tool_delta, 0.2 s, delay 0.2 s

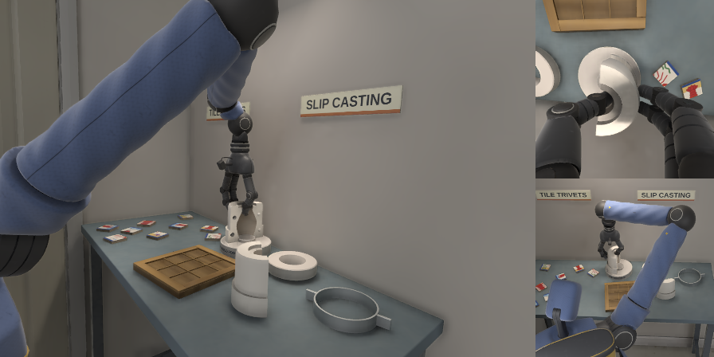R -81 212 957, 2 100 4, -69 -1 72, 36, tips 0 -29 177, 15 29 178, -15 29 178. Base. Camera 344, 1 12 99, 100 -5 0

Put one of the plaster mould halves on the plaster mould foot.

R500500474500500500528t500483500i500516500m500516500 B500500500
